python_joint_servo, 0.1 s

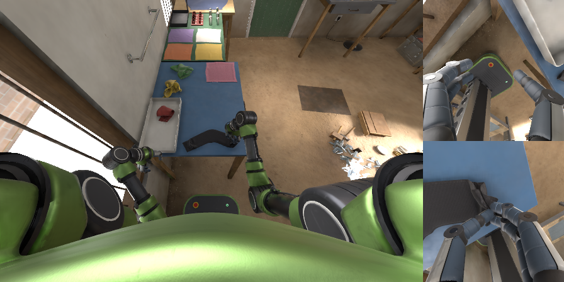R joints -9 4 107 23 -95 127, 485 -137 814, -8 -20 -98, -38 -90 21, 0, tips 0 -8 145, 12 4 147, -12 0 145. L joints 36 -19 132 41 -102 112, 330 312 842, 0 0 -100, 71 -71 0, 65, tips 0 42 146, 12 -41 147, -12 -41 147. Torso joints 589. Base. Head 0 63. Camera 95 0 1575, 45 0 -89, 0 -100 0
right.servo_j([-0.160, 0.076, 1.860, 0.405, -1.652, 2.218])
right.gripper.move(0.000)
right.move_thumb(0.000, -0.008, 0.145)
right.move_index(0.012, 0.004, 0.147)
right.move_middle(-0.012, 0.000, 0.145)
left.servo_j([0.620, -0.330, 2.309, 0.707, -1.778, 1.962])
left.gripper.move(0.065)
left.move_thumb(0.000, 0.042, 0.146)
left.move_index(0.012, -0.041, 0.147)
left.move_middle(-0.012, -0.041, 0.147)
torso.move(0.589)
base.move(0.000, 0.000, 0.000)
head.move(0.001, 1.101)

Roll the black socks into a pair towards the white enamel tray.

right.servo_j([-0.231, 0.133, 1.804, 0.305, -1.699, 2.274])
right.move_thumb(0.000, -0.001, 0.141)
right.move_index(0.012, -0.004, 0.143)
right.move_middle(-0.012, -0.003, 0.144)
left.gripper.move(0.066)
left.move_middle(-0.012, -0.040, 0.147)
head.move(0.003, 1.100)
